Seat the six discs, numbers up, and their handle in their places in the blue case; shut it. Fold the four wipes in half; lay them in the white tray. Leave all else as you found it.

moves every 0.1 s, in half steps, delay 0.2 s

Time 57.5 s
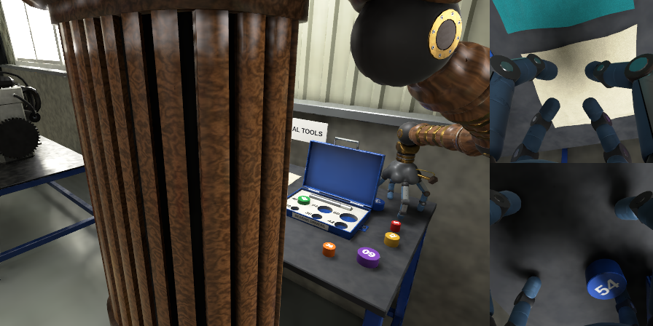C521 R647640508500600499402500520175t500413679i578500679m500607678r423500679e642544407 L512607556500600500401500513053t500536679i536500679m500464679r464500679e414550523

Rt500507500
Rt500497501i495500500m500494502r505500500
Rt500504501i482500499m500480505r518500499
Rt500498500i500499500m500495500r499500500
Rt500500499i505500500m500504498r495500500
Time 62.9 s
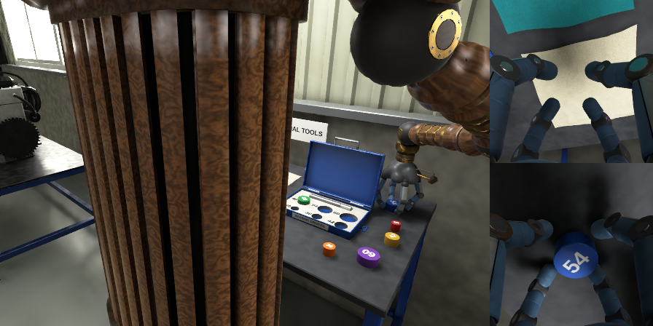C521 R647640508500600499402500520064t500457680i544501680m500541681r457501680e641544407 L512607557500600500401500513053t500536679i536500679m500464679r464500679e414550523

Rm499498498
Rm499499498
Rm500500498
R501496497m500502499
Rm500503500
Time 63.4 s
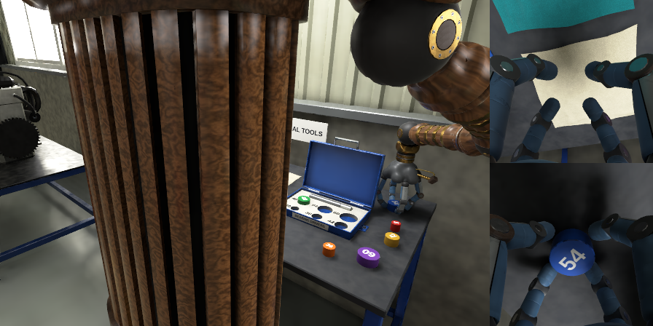C521 R647640508500600499402500520058t500459679i541500679m499536679r459500679e642544407 L512607556500600500401500513053t500536679i536500679m500464679r464500679e414550523

Rm500504501
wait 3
Rt500506500i495500500m500495500r505500500
hold
Rt500506500i495500500r505500500
Rt500506500i495500500m500495500r505500500
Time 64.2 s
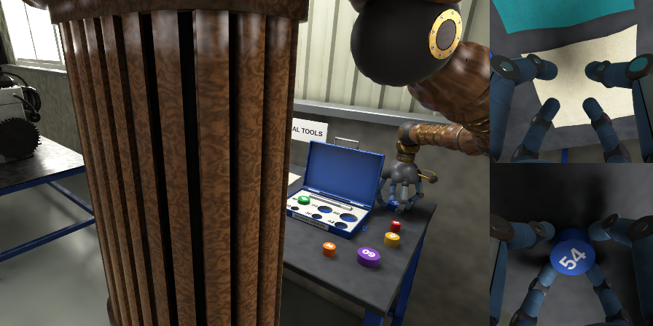C521 R647640508500600499402500520061t500459679i541500679m500540679r459500679e642543407 L512607557500600500401500513053t500536679i536500679m500464679r464500679e414550523

Rt500501500i495500500m501500500r505500500
Ri500500499r505500500
Rt500508496i491500496m500491496r508500496
Rt500518492i477500489m500476489r521500489
Rt500526487i465500481m500465481r533499481
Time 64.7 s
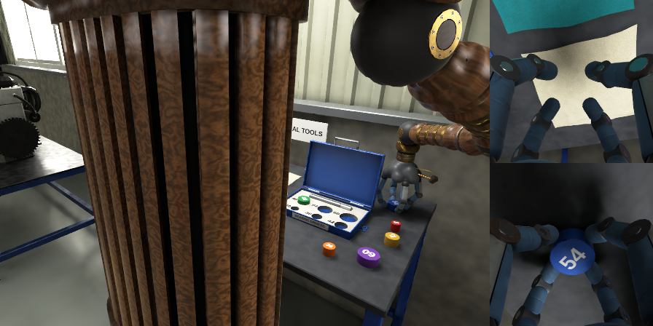C521 R647640508500600499402500520052t500465680i536500679m500536679r466500680e642543407 L512607556500600500401500513053t500536679i536500679m500464679r464500679e414550523

Rt500527486i463500479m500463479r535499480
Rm500463479
Rr534499480
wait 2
R502492495
R504488494
R506486495
R506486495
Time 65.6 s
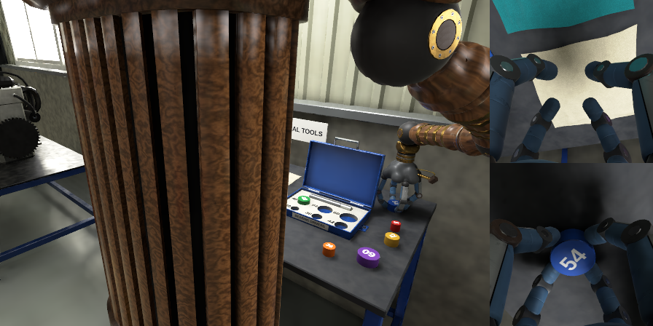C521 R647640508500600499402500520047t500468679i534500678m500534678r468501678e642543406 L512607557500600500401500513053t500536679i536500679m500464679r464500679e414550523

R506484495
R506484493
R509480482
R514476469
R518474463e520488471
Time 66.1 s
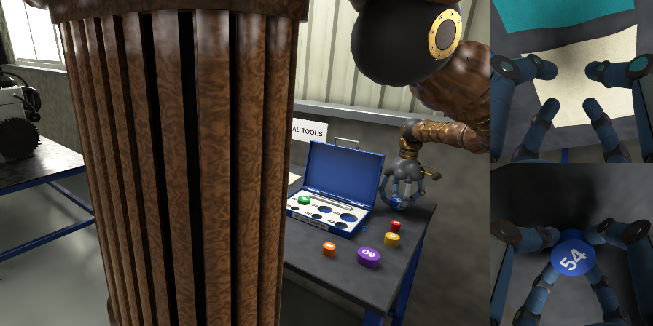C521 R649636507500600499402500520047t500468679i534500678m500534678r468501678e643542405 L512607557500600500401500513053t500536679i536500679m500464679r464500679e414550523

R517474461e520486471
R518472463e518488472
R514474465500502500500
R497484466500514500500
R479492465500526500500
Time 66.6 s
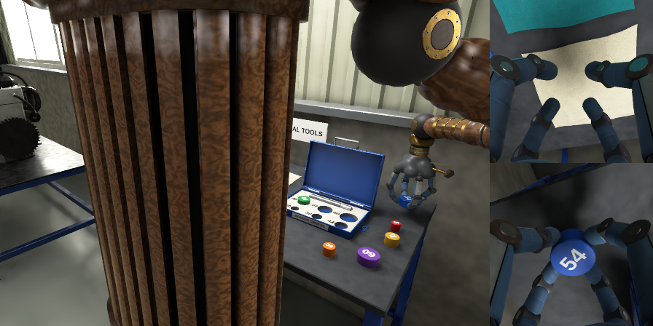C521 R653631499500600500402500520047t500468679i534500678m500534678r468501678e649539396 L512607556500600500401500513053t500536679i536500679m500464679r464500679e414550523

R472496463500534500500
R472496463500536500500
R472496464499534503500e501514473
R471496465499534503500e500512476
R472496464500534500500
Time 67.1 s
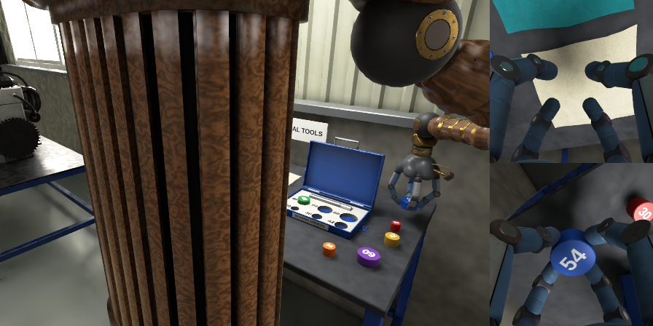C521 R649628489501600500410501543047t500468679i534500678m500534678r468501678e651542385 L512607556500600500401500513053t500536679i536500679m500464679r464500679e414550523

R470496463500534500500
R472496463498534501500
R472496464498534501500
R471496465499534503500
R471496465501534502500
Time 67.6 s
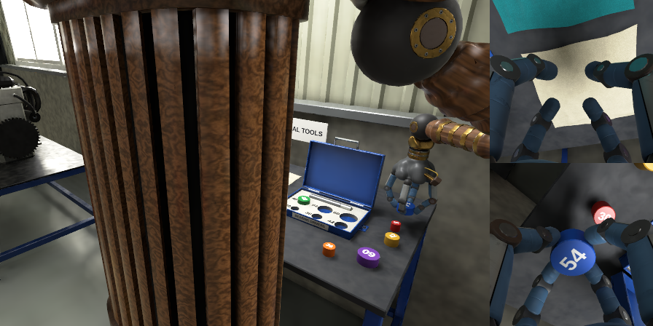C521 R641627480500600500428500570047t500468679i534500678m500534678r468501678e651547376 L512607556500600500401500513053t500536679i536500679m500464679r464500679e414550523

R472496464500534500500e494518474
R469496466498534501500
R455496479498532501500
R438498494500530500500
R428500501500530500500
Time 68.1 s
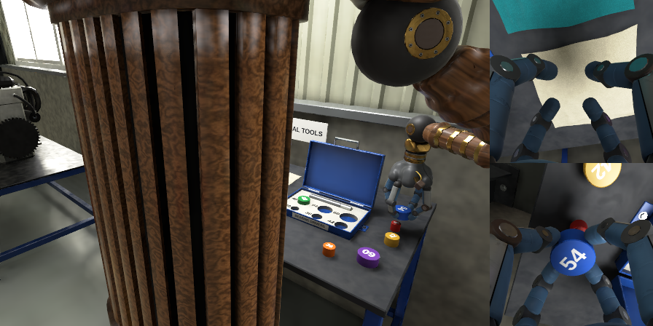C521 R634627472500600500452500588047t500468679i534500678m500534678r468501678e649554368 L512607556500600500401500513053t500536679i536500679m500464679r464500679e414550523

R428498501498530501500
R430498502500530500500
R431498503500528500500e476526524
R436500519500516500500e479516541
R440502537e481510558
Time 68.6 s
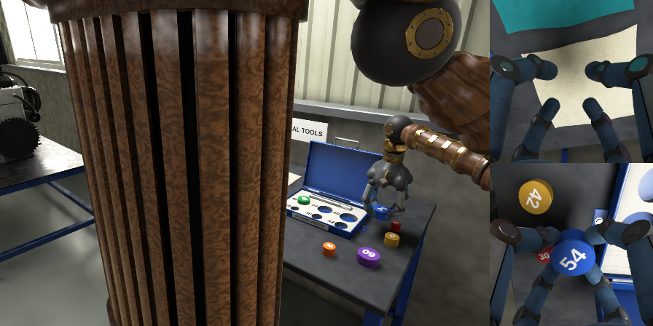C521 R615627471500600500482500598047t500468679i534500678m500534678r468501678e642563370 L512607557500600500401500513053t500536679i536500679m500464679r464500679e414550523

R440504546e479506565
R440504546501500502500e478504566
R440502546e477502564
R441502545
R441500545
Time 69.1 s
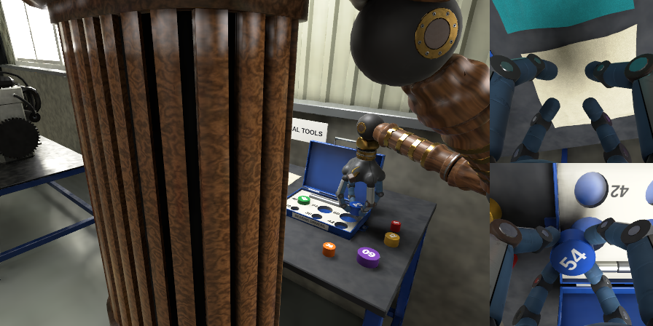C521 R598628481500600499490501599047t500468679i534500678m500534678r468501678e637566385 L512607557500600500401500513053t500536679i536500679m500464679r464500679e414550523

R441500545
R440502546
R445504543
R465508525e481496535
R489512505
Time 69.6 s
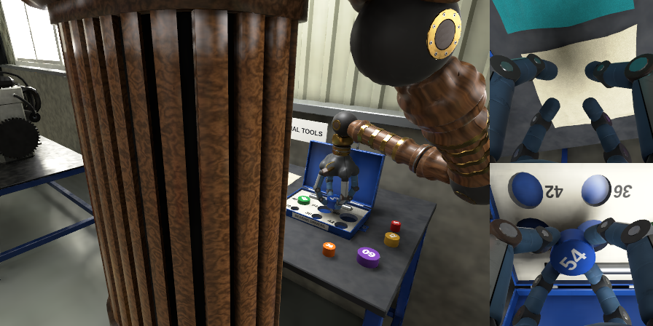C521 R582629494500600499490500599047t500468679i534500678m500534678r468501678e628566401 L512607557500600500401500513053t500536679i536500679m500464679r464500679e414550523

R501514497
R503514496
R501508497
hold
hold
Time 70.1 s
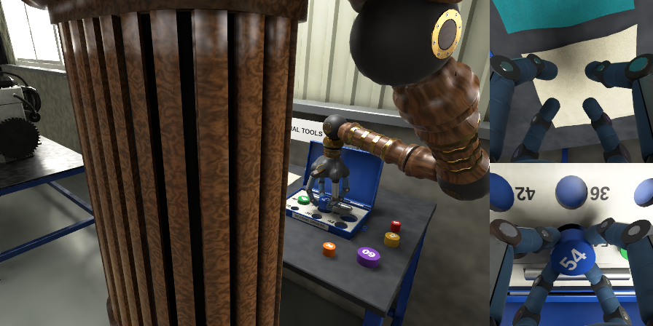C521 R577633498500600500490500599047t500468679i534500678m500534678r468501678e626567405 L513607556500600500401500513053t500536679i536500679m500464679r464500679e414550523

hold
R500500496
R502502495
R502502495
R501502497
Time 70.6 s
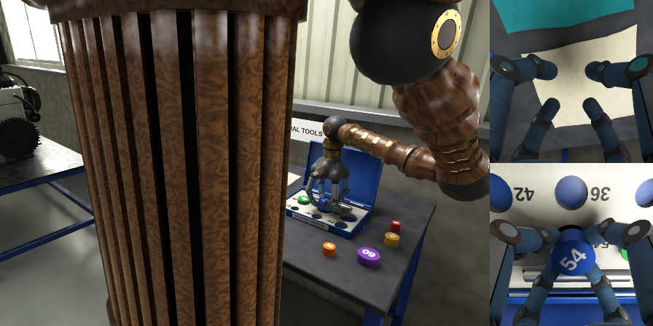C521 R577633498500600500490500599047t500468679i534500678m500534678r468501678e625567405 L512607557500600500401500513053t500536679i536500679m500464679r464500679e414550523

R499504498
R499506498
R500504496
R500504496
R501504497
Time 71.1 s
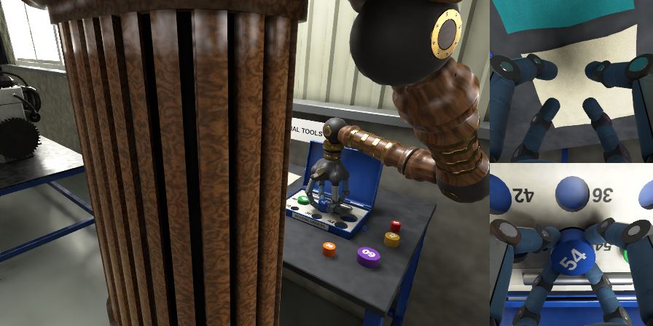C521 R577635498500600500490500599047t500468679i534500678m500534678r468501678e625568404 L512607557500600500401500513053t500536679i536500679m500464679r464500679e414550523

R499504498
hold
hold
R501502497t500513494i480500491m500480491r519499491
Rt500499500i499500500m500499500r501500500
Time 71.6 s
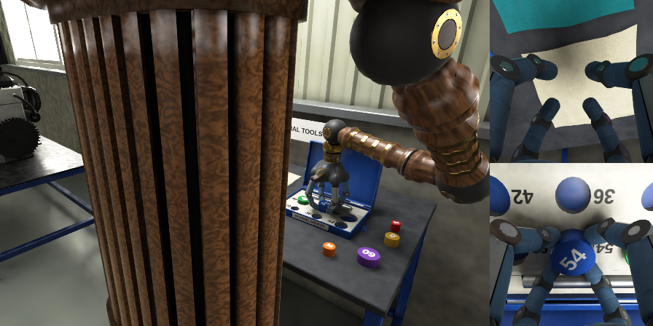C521 R577637498500600500490500599047t500468679i534501678m500534678r468501678e625568404 L512607556500600500401500513053t500536679i536500679m500464679r464500679e414550523

Ri501500500m500501500r499500500
Rt500498500i501500500m500501500r499500500
R500502496t500498500i501500500m500502500r499500500
Rt500497500i502500500m500502500r498500500
Rt500492500i507499500m500507500r492499500
Rt500490500i509499500m499509500r491499500
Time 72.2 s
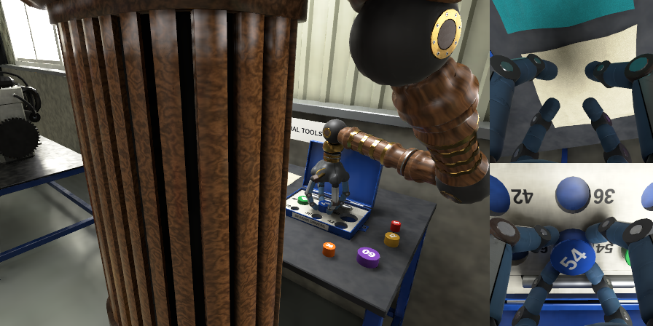C521 R577637498500600500490500599051t500466678i536501679m500536679r466501679e625568404 L512607556500600500401500513053t500536679i536500679m500464679r464500679e414550523

Rt500491500i509499500m499509500r490499500
Rt500494501i507499501m499507501r492499501
Rt500498501i502500501m500501501r496499501
Rt500503500i495500499m500495499r505500499
R501500497t500512496i482500494m500482494r518500494
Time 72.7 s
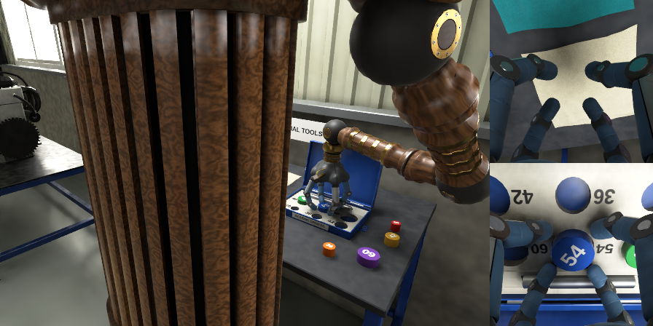C521 R577637498500600500490500599069t500456678i544500678m500545678r457500678e625569404 L512607556500600500401500513053t500536679i536500679m500464679r464500679e414550523

Rt500520492i471500488m500471488r529500488
Rt500518492i475500489m500475489r525500489
Rt500507498i486501495m501487495r514501495
Rt500500501i495501499m501496499r505501499
R498490496i497501499m500498499r502500499
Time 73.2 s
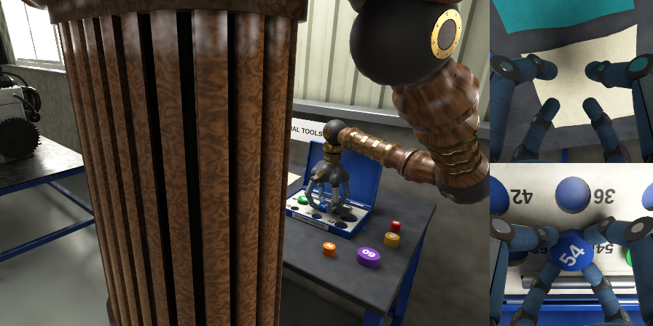C521 R578637498500600500490500599048t500466675i534499675m499534675r467499675e625569404 L512607557500600500401500513053t500536679i536500679m500464679r464500679e414550523

R498478496t500500499i499500499m500499499r500500499
R501470497i500500499m500500499r500500499
R501466497t500499499i501500500m500501500r499500500
R505474478t500498500i501500500m500501500r499500500e513490494
R511486444t500496500i504500500m500504500r495500500
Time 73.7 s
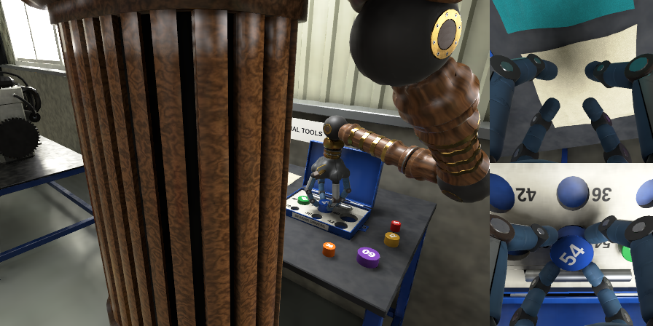C521 R577632497500600500490500599051t500465676i536499676m500536676r465499676e625568404 L512607557500600500401500513053t500536679i536500679m500464679r464500679e414550523

R518496416t500489502i511501502m500511502r488500502
R521498408t500489502i512501502m500512502r487500502
R519500409t500491503m500510503r490501503e523512425
R518500410497500499500t500495502i505500501m500506502r494501502
R519500409i503500501
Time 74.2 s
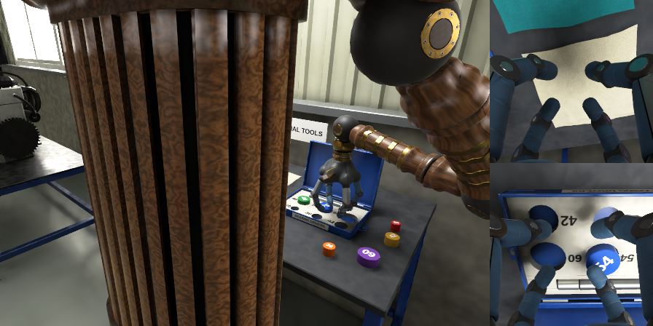C521 R581630480500600501490499599073t500453677i546500678m500546677r454499677e631570390 L513607556500600500401500513053t500536679i536500679m500464679r464500679e414550523

R520500411m500502500
R520500409t500499500r499500500
R520500409
R520500409e516488415
R520500409e516482415
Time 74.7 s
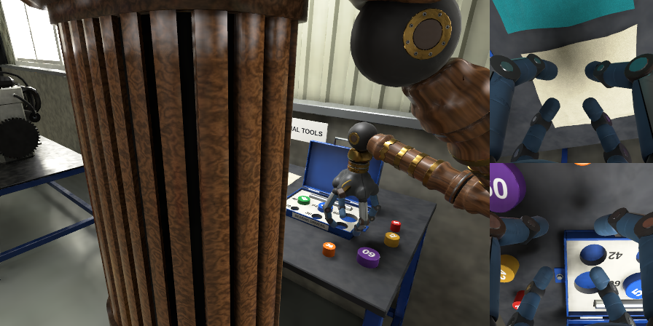C521 R586630456500600501490499599081t500450679i550500679m500550679r450500679e635572367 L512607556500600500401500513053t500536679i536500679m500464679r464500679e414550523

R521500408e512480413
R520500409e509478410
R516510431
R508530465
R502538490
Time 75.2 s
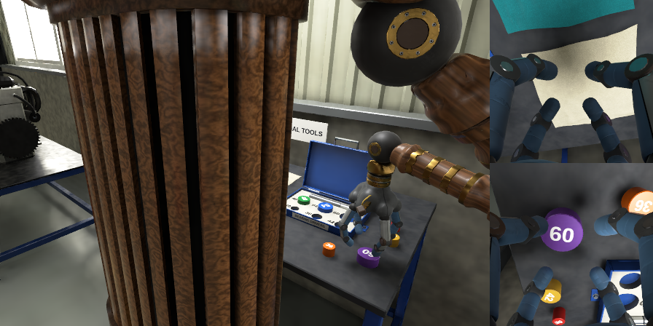C521 R591630433500600501490499599082t500449679i550500679m500551679r450500679e638568342 L512607556500600500401500513053t500536679i536500679m500464679r464500679e414550523

R500530500
R500524500
R499522498
R500516496
hold
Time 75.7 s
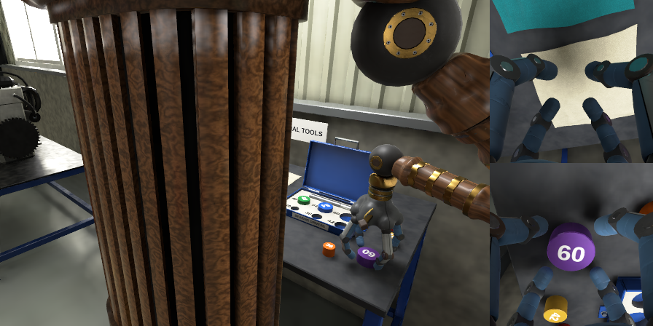C521 R592638431500600500490500599082t500449679i550500679m500551679r450500679e637568337 L512607557500600500401500513053t500536679i536500679m500464679r464500679e414550523

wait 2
Rt500505500i495500500m500496500r505500500
hold
Rt500505500i495500500m500496500r505500500
Rt500505500i495500500m500496500r505500500
Rt500505500i495500500m500496500r505500500
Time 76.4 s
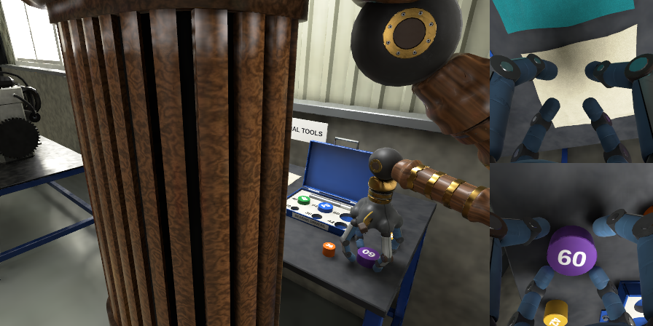C521 R592640430500600500490500599075t500453679i547500679m500548679r453500679e637568336 L512607556500600500401500513053t500536679i536500679m500464679r464500679e414550523

Rt500505500i495500500m500496500r505500500
Rt500505500i495500500m500496500r505500500
Rt500505500i495500500m500496500r505500500
Rt500505500i495500500m500496500r505500500
Rt500500499i500500499m500496500r505500500
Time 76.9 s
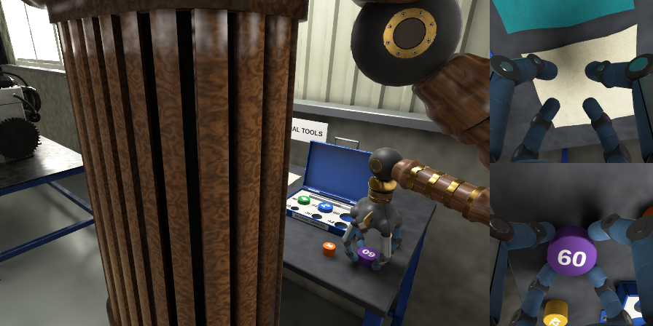C521 R592640430500600500490500599064t500460679i541500679m500543679r459500679e637568336 L512607556500600500401500513053t500536679i536500679m500464679r464500679e414550523

Rt500499499i500500499m500496500r500500499
Rt500503499i497500499m500499500r502500499
Rt500513496i482500494m500487495r515500494
Rt500522491i469500486m500474487r529500486
Rt500527486i461500479m500464480r538499479
Rm501464480
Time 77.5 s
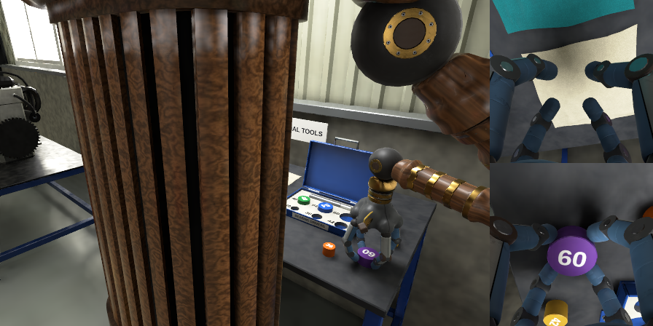C521 R592640430500600500490500599055t500464679i538500679m500538679r463501679e637568336 L512607556500600500401500513053t500536679i536500679m500464679r464500679e414550523

Rt500525487
Rr536499480
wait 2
R499486498
R500472500
R502464504
R502460508
R500460513
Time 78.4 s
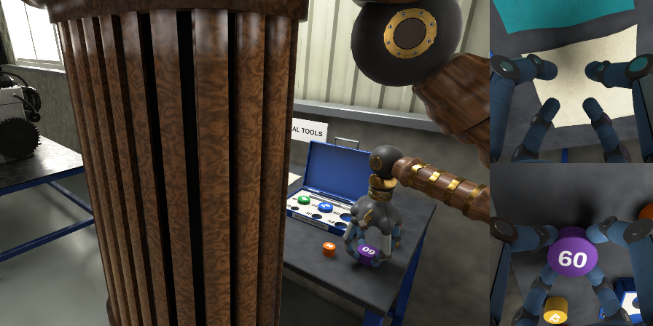C521 R592637431500600500490500599053t500465678i537501678m500538678r464501678e637568337 L512607556500600500401500513053t500536679i536500679m500464679r464500679e414550523

R500464520
R503478545
R505492573
R504500589
R502500590
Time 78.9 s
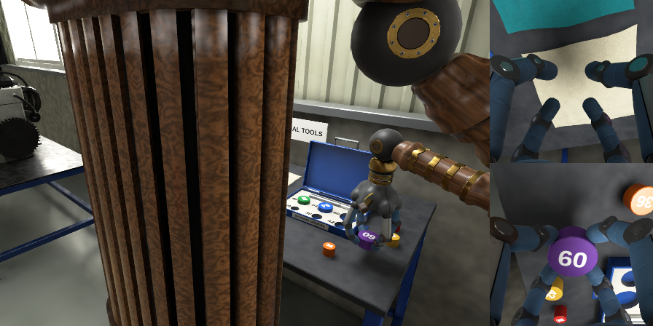C521 R593628437500600500490500599053t500465678i537501678m500538678r464501678e639568344 L512607556500600500401500513053t500536679i536500679m500464679r464500679e414550523

R504498589
R506498588
R506500588e497490583
R504500589e496486581
R506498590e492484581
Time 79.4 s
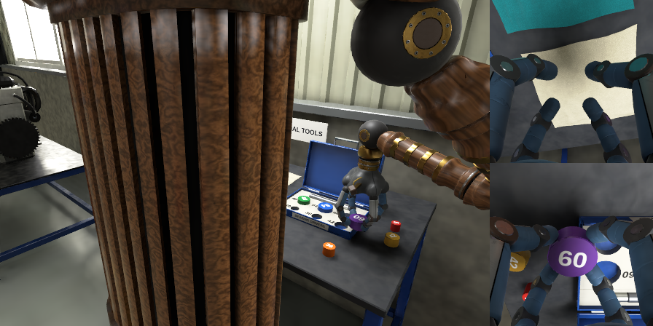C521 R594628459500600499490501599053t500465678i537501678m500538678r464501678e638569368 L512607557500600500401500513053t500536679i536500679m500464679r464500679e414550523

R506498583e490484573
R503506549e492492544
R502514514e494502511
R501518497e496508495
R500516496i463498479m502464480e496506495
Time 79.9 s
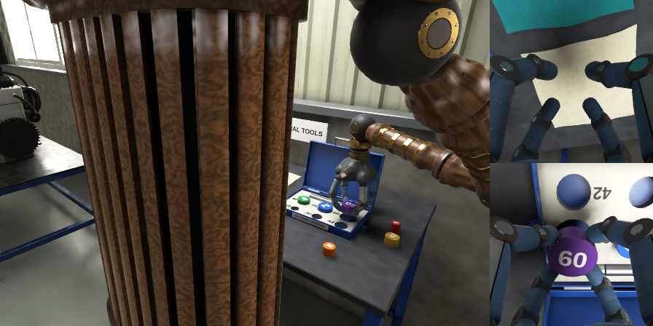C521 R595629483500600499490501599053t500465678i537501678m500538678r464501678e635566388 L512607557500600500401500513053t500536679i536500679m500464679r464500679e414550523

R501510497e497502499
Re501500502
hold
hold
R500498496
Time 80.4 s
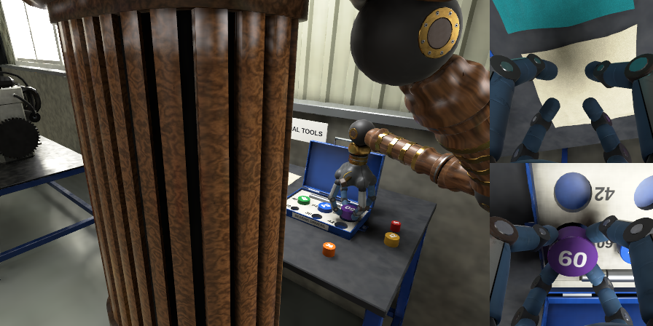C521 R595633484500600500490500599053t500465678i537500678m500537678r465501678e635567387 L512607556500600500401500513053t500536679i536500679m500464679r464500679e414550523

R500502496
R500504496
R500504496
R498504496
R499504498
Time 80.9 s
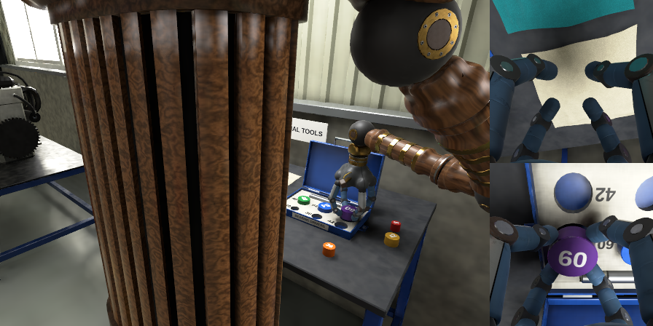C521 R595634483500600500490500599053t500465678i537500678m500537678r465501678e635568387 L512607556500600500401500513053t500536679i536500679m500464679r464500679e414550523

R499504498
R501504497
R501504497
R501504497
Ri462500479m500464480r535498481
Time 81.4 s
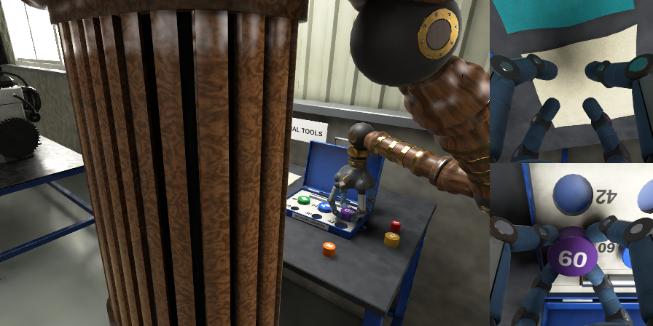C521 R595636483500600500490500599053t500465678i537500678m500537678r465501678e634568387 L512607557500600500401500513053t500536679i536500679m500464679r464500679e414550523

hold
hold
R498500496t500513495i480500492m501481492r519499492
Rt500499500i500499500m501500500r501500500
Ri501500500m500501500r499500500
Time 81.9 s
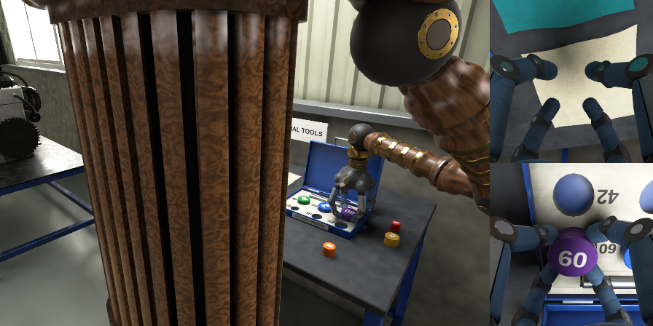C521 R595637483500600500490501599053t500465678i537500678m500538678r465501678e634568387 L512607557500600500401500513053t500536679i536500679m500464679r464500679e414550523

Rt500498500i501500500m500501500r499500500
Rt500498500i502499500m500501500r499500500
Rt500497500i503499500m500502500r498500500
Rt500493500i507499500m500506500r493499500
Rt500492500i508499500m500508500r491499500
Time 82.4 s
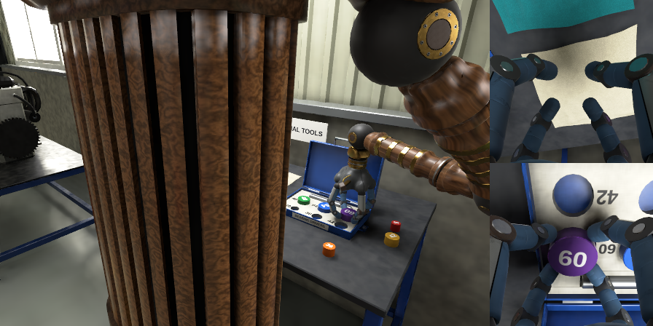C521 R595637483500600500490500599058t500462678i539501679m500540678r462501679e634568387 L512607556500600500401500513053t500536679i536500679m500464679r464500679e414550523

R501500497t500492501i508499501m500509501r490498501
Rt500497501i506499501m500507501r492498501
Ri502500501m500502501r496499501
Rt500501499i497500499m500497499r503499499
Rt500506498i491500497m500490497r509500497
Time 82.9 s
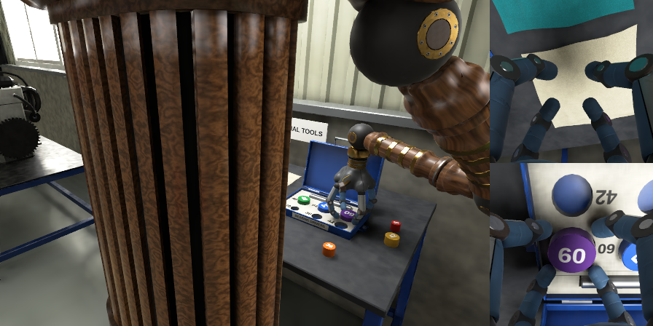C521 R595636483500600500490500599073t500455679i546500679m500548678r455500678e634569387 L512607557500600500401500513053t500536679i536500679m500464679r464500679e414550523

Rt500509497i486500496m500485496r514500496
Ri488500497
Rt500495502i506500503m500505503r492500503
Rt500492503i508501503m500508503r490500503
R501490497t500498501i500501500m500500501r500500501
R501480497t500507498i491501497m500491497r510500497
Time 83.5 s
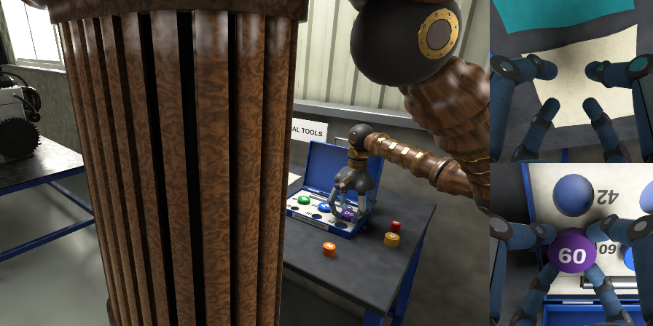C521 R595637483500600500490500599057t500462676i539499677m500538676r463500676e634569386 L512607556500600500401500513053t500536679i536500679m500464679r464500679e414550523

R501470497t500512496i482500494m500483494r518500494
R499466498t500511496i484500494m500484494r516500494
R511474482t500494502i508500503m500508503r491500503
R535488453t500491504e520492453
R553496433t500491504r486500505e526494428
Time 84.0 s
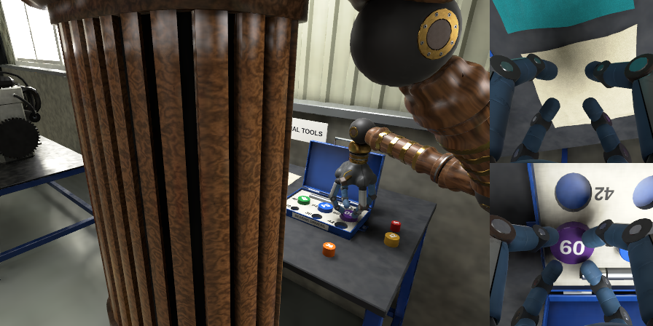C521 R595632483500600500490500599045t500466676i531500675m500531674r470500674e635567387 L512607557500600500401500513053t500536679i536500679m500464679r464500679e414550523

R557498427e524496423
R555500428e517496424
R555500428e515492424
R555500428e513490423
R555498428e511488424
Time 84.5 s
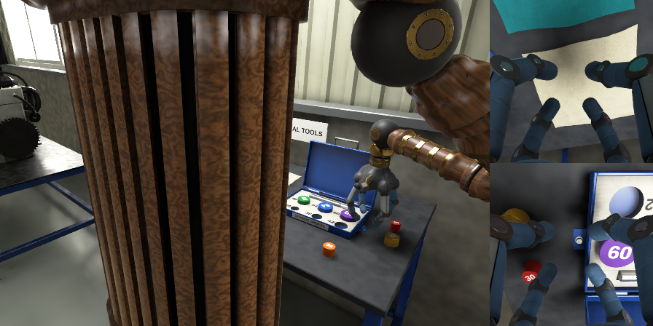C521 R608630467500600501490499599064t500458679i541500678m500541678r459500679e640566368 L513607556500600500401500513053t500536679i536500679m500464679r464500679e414550523

R543508445
R520528473
R504538494
R499530498
R499524498
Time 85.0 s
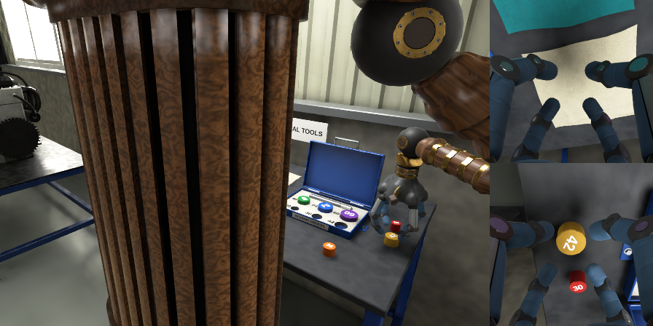C521 R619631453500600500490500599064t500458679i542500678m500542678r459500679e642565351 L512607556500600500401500513053t500536679i536500679m500464679r464500679e414550523

R499520498
R499516498
hold
hold
hold
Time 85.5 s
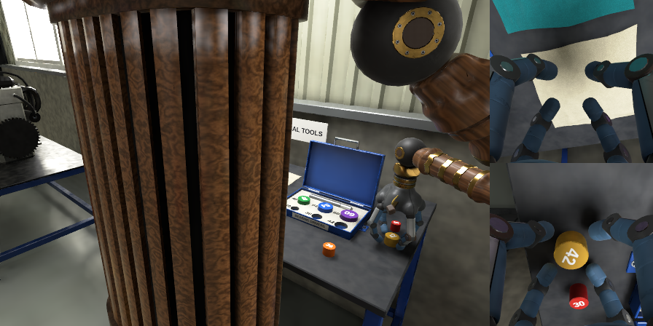C521 R619640453500600500490500599064t500458679i542500678m500542678r459500679e640567351 L512607556500600500401500513053t500536679i536500679m500464679r464500679e414550523

Rt500506499i496500500m500496500r504500500
hold
Rt500505500i496500500m500496500r505500500
Rt500504500i496500500m500496500r505500500
Rt500504500i496500500m500496500r505500500
Rt500505500i496500500m500496500r505500500
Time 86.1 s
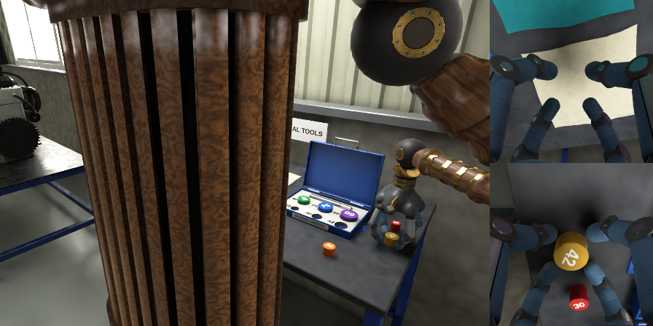C521 R619640453500600500490500599056t500463678i539500678m500539679r462500679e640567351 L512607556500600500401500513053t500536679i536500679m500464679r464500679e414550523

Rt500504500i496500500m500496500r505500500
Rt500504500i496500500m500496500r505500500
Rt500504500i496500500m500496500r505500500
Rt500499500i496500500m500496500r505500500
Ri496500500m500495500r505500500
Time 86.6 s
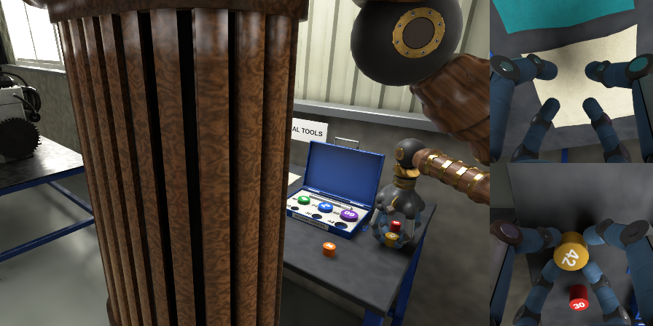C521 R619640453500600500490500599043t500469679i533500679m500533679r469500679e640567351 L512607556500600500401500513053t500536679i536500679m500464679r464500679e414550523

Rt500501500i499500500m500499500r501500500
Rt500512495i486500493m500487493r514500492
Rt500521490i473500485m500474485r527500484
Rt500525485i464500477m500465477r536500476
Rt500524486i465500478m499466479r535500478
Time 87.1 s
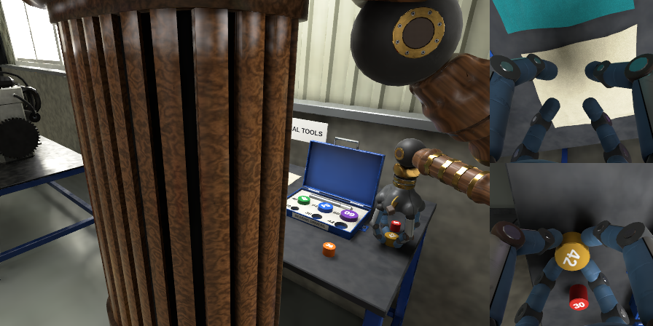C521 R619640453500600500490500599037t500472678i529500678m500528678r473500678e640567351 L512607556500600500401500513053t500536679i536500679m500464679r464500679e414550523

Rr534500478
Rt500518490i472500484m499473485r527500484
Rt500516492i476500487m499477488r524500487
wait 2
R501484497
R499470498
R496464500
R492462502t500518490i474501485m499475486r526500485
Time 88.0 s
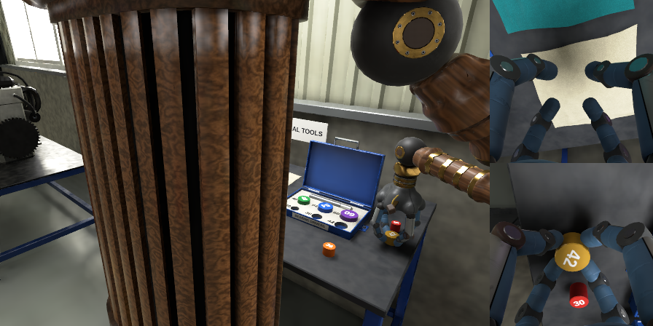C521 R619639453500600500490500599035t500473678i529500678m500528678r474500678e640567351 L512607556500600500401500513053t500536679i536500679m500464679r464500679e414550523

R492462502t500520489i470501483m499471484r529500483
R487466506t500523487i467501480m499468481r533500480
R462478518t500524486i466501479m500467479r534500478e503498534
R437492530e496508553
R427500536
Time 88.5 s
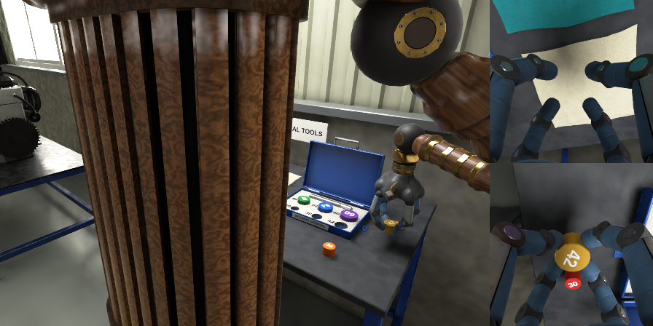C521 R616629454500600500490500600035t500473678i529500678m500528677r474500678e642565353 L512607556500600500401500513053t500536679i536500679m500464679r464500679e414550523

R425500537
R426500535
R426500535
R426500535
R429500533e477510559
